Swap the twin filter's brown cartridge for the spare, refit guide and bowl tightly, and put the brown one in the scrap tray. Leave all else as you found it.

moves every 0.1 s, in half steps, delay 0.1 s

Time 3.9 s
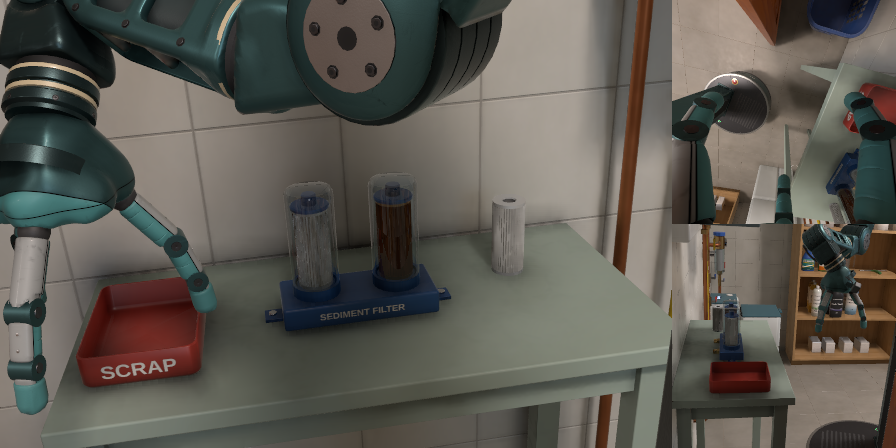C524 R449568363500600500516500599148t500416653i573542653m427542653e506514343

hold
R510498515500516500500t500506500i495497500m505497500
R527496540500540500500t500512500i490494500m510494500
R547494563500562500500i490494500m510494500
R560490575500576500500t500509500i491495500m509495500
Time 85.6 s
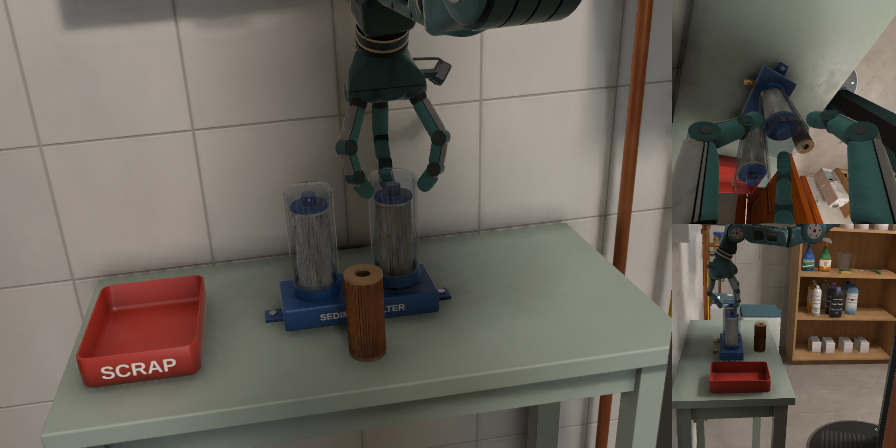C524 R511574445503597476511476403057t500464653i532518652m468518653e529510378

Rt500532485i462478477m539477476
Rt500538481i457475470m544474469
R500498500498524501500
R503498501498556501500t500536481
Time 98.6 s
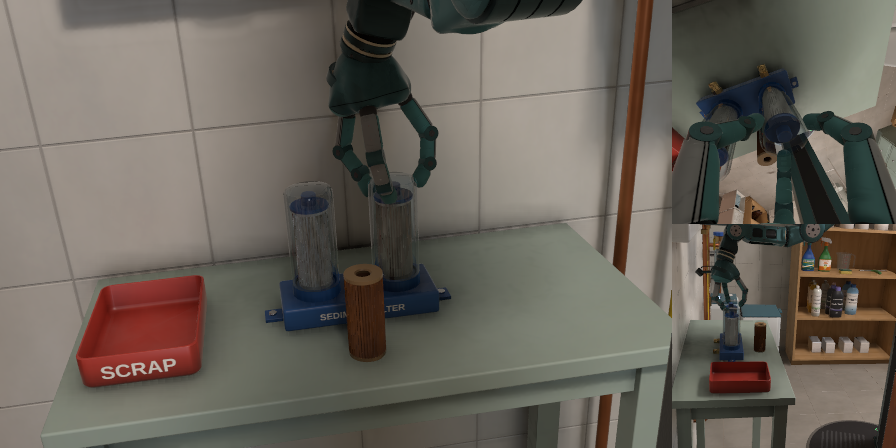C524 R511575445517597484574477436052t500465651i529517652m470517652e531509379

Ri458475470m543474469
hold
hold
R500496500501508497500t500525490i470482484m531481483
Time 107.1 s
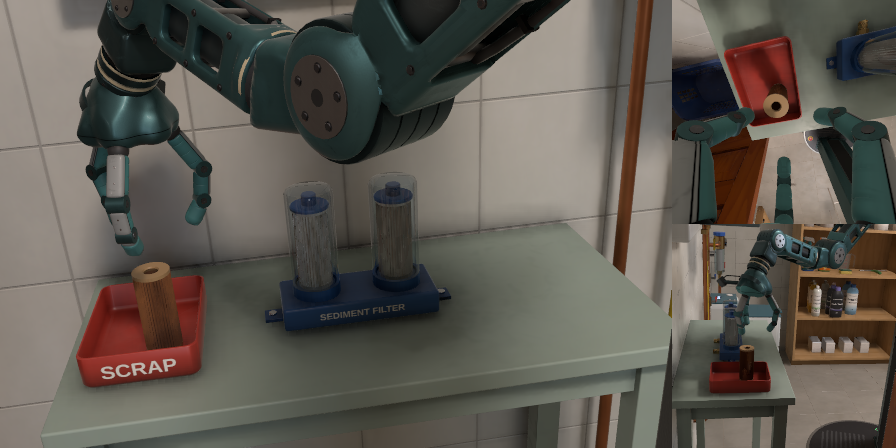C524 R446570421500600501582501443079t500452653i542524653m459524652e504527363

R520472479
R509490492
hold
hold
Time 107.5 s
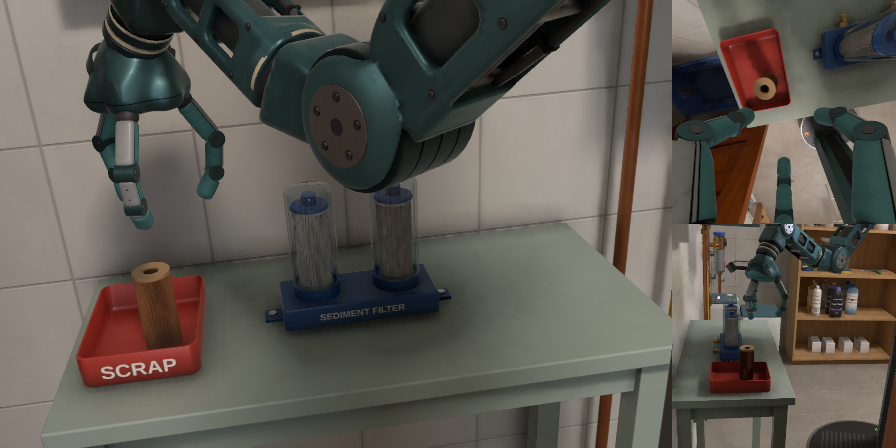C524 R450563416500600501582500443079t500452653i542524653m459524652e506530361

hold
hold
hold
hold
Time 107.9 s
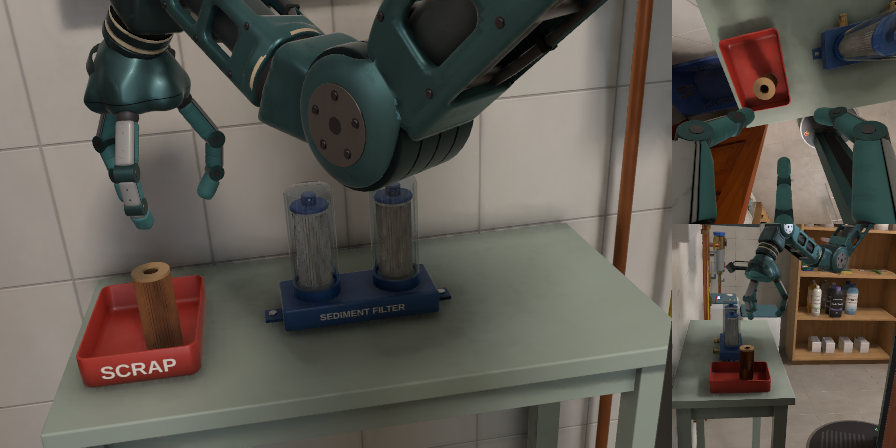C524 R450563416500600500582500443079t500452653i542524653m459524652e506530361

hold
hold
hold
hold
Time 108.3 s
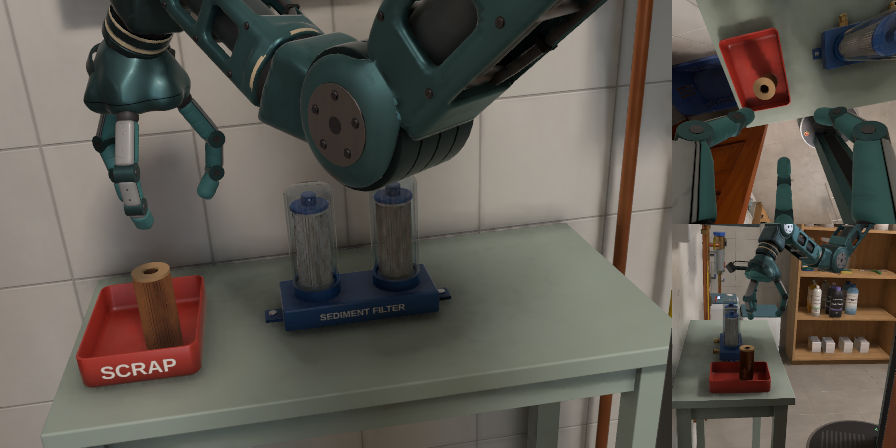C524 R450563416500600500582500443079t500452653i542524653m459524652e506530361

hold
hold
hold
hold
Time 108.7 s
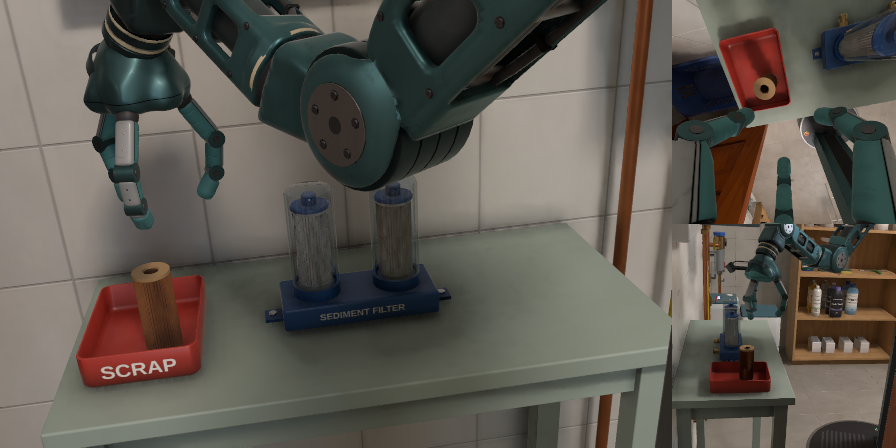C524 R450563416500600500582500443079t500452653i542524653m459524652e506530361

done
